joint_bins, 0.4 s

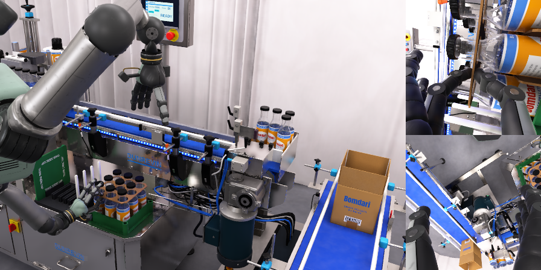R joints -30 147 61 109 -84 48 66, 446 -192 729, 0 1 -100, 0 100 1, 126, tips 0 -75 145, 23 74 147, 0 74 147, -23 74 147. L joints -9 1 -3 46 30 60 25, 461 320 152, 96 20 18, 18 4 -98, 0, tips 0 8 144, 23 -77 145, 0 -6 146, -23 -77 145. Torso joints 813. Base. Camera -91 -1161 1146, 55 73 -40, 81 -59 4

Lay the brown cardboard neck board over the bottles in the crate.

128 128 128 128 128 128 128 255 128 128 128 128 128 128 128 128 128 128 128 128 132 128 129 118 125 127 127 0 128 128 128 128 128 128 128 128 128 128 128 128 128 128 128 128
